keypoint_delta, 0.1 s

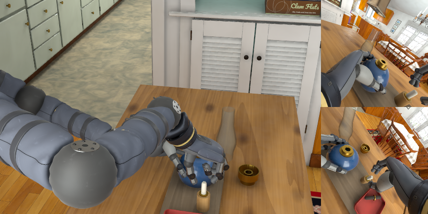R 99 619 820, 0 100 0, 96 0 27, 30, tips 15 24 124, 24 69 125, 6 69 126, -10 40 66, -21 39 60. L 96 661 950, 76 34 -56, -63 13 -77, 96, tips 16 16 122, 22 -95 126, 5 -102 125, -11 -101 121, -27 -92 108. Base. Camera 719, 0 46 89, 100 0 0

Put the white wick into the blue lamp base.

R500521499508499502494499498t500504500i500495500m500495500r500500500l500500500 L500502500508498510493500492t497464506i498526500m501515500r501506501l502502501 B500500500
